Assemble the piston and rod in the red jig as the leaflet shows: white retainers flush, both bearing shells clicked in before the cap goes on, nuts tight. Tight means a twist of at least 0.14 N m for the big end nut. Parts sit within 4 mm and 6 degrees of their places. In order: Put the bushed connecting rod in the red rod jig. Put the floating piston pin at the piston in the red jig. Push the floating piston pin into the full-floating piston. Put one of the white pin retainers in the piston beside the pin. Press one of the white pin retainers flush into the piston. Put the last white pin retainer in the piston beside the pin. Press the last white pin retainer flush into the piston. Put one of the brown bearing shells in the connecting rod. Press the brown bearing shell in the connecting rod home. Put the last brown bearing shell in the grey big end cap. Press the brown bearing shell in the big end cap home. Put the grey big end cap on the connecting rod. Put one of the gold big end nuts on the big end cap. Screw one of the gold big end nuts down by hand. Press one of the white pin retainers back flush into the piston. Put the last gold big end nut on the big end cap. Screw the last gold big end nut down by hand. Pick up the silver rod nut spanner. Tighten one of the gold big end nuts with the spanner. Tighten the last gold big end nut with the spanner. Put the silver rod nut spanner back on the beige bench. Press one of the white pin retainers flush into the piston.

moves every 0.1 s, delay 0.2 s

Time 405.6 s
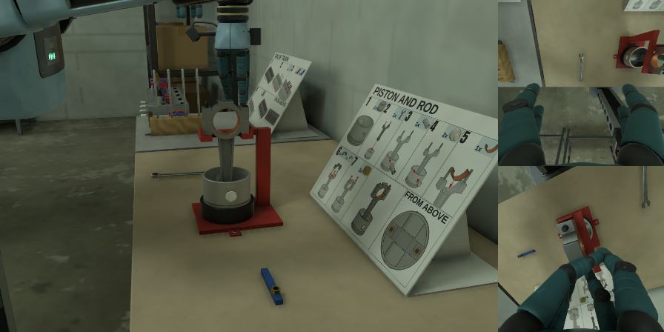C519 R493536469501600500520499598000t519523624i519532639m481513640r481489640e487484393 L463498534500600500523500403111t519566631i519434631m481434631r481566631e397475555

R509501506501577500500r500501500
R509500504501577500500r500504499e497497508
R510501502501577500500i500488499m500495499r500504499e497495506
R511501500501577499500m500495499r500505499e498495504
R511500497500577499500e498495501
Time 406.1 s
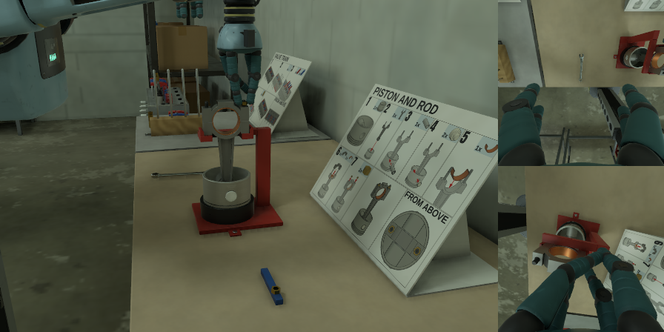C519 R496537472500600499594500535000t519522623i519532640m481513640r481487640e486483397 L463498534500600500523500403111t519566631i519434631m481434631r481566631e397475555

R509500496500564499500m500494499r500505499e499496500
R506501496500543500500t500506495
R503498497m500493499r500506499
R501493498i500488498m500492498r500507499
R498491500501490499500m500491498
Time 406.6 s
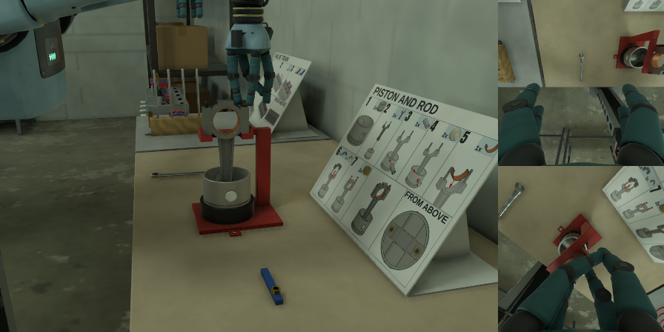C519 R500537472500600499585499447000t519522623i519532639m481513640r481487640e485481397 L463498534500600500523500403111t519566631i519434631m481434631r481566631e397475555

R494493501501467499500m500493499
R490496502500445499500i500488499m500494499r500505499e499501502
R488498501500432500500e500503501
R487499499500426500500t500506495i500488500m500496499e501504500
R487499497500425500500m500498499r500499500e502504497
